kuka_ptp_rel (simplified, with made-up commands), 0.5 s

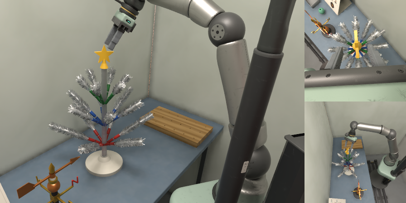R joints -24 20 2 65 26 82 -64, 508 332 531, 0 50 -87, 100 0 0, 56. Torso joints 547. Base. Camera -441 520 787, 83 -33 -45, -33 -94 8

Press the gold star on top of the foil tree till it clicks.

PTP_REL {A1 3.42, A2 -6.25, A3 -0.54, A4 1.35, A5 1.00, A6 6.11, A7 -1.18}
